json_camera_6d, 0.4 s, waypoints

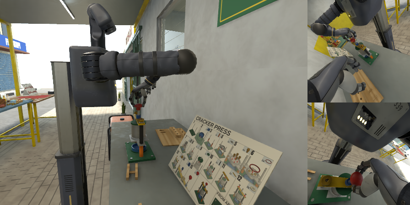R -89 13 920, -2 98 17, -99 -4 14, 38, tips 15 19 124, 25 72 125, 6 73 125, -10 43 56, -22 42 51. L -35 -81 1230, -1 98 17, 11 -17 98, 41, tips 15 -19 124, 24 -75 125, 7 -75 125, -10 -40 66, -21 -39 60. Base. Camera 466, 1 -98 -17
{"right": {"position": [-0.089, 0.013, 0.920], "rotation": [-0.141, 0.168, -0.976, -0.990, -0.042, 0.136], "gripper": 0.038, "thumb": [0.015, 0.019, 0.124], "index": [0.025, 0.072, 0.125], "middle": [0.006, 0.073, 0.125], "ring": [-0.010, 0.043, 0.056], "little": [-0.022, 0.042, 0.051]}, "left": {"position": [-0.035, -0.081, 1.230], "rotation": [-0.994, -0.028, 0.102, 0.105, -0.171, 0.980], "gripper": 0.041, "thumb": [0.015, -0.019, 0.124], "index": [0.024, -0.075, 0.125], "middle": [0.007, -0.075, 0.125], "ring": [-0.010, -0.040, 0.066], "little": [-0.021, -0.039, 0.060]}, "base": [0.000, 0.000, 0.000]}

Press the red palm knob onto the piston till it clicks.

{"right": {"position": [-0.089, 0.007, 0.919], "rotation": [-0.141, 0.167, -0.976, -0.990, -0.046, 0.135], "gripper": 0.023, "thumb": [0.017, 0.048, 0.116], "index": [0.022, 0.058, 0.121], "middle": [0.006, 0.059, 0.120], "ring": [-0.010, 0.043, 0.056], "little": [-0.021, 0.042, 0.051]}, "left": {"position": [-0.035, -0.081, 1.230], "rotation": [-0.994, -0.028, 0.102, 0.105, -0.171, 0.980], "gripper": 0.041, "thumb": [0.015, -0.019, 0.124], "index": [0.024, -0.075, 0.125], "middle": [0.007, -0.075, 0.125], "ring": [-0.010, -0.040, 0.065], "little": [-0.021, -0.039, 0.060]}, "base": [0.000, 0.000, 0.000]}
